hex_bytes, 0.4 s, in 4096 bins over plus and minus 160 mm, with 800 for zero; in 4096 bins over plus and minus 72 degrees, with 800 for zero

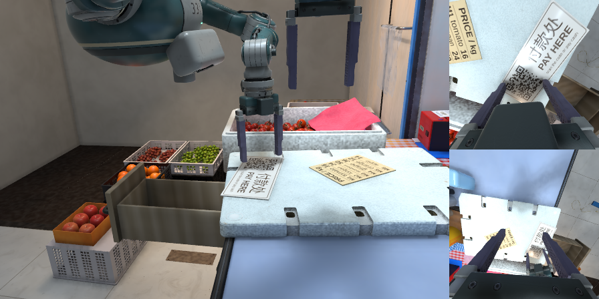R 152 100 587, 0 100 0, -100 0 0, 80. L 71 300 789, 2 100 -5, -93 0 -37, 80. Camera 1237, -2 34 94, 100 5 0

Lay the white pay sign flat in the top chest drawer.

7EA8368407DE7C28310008067F8841800800800000
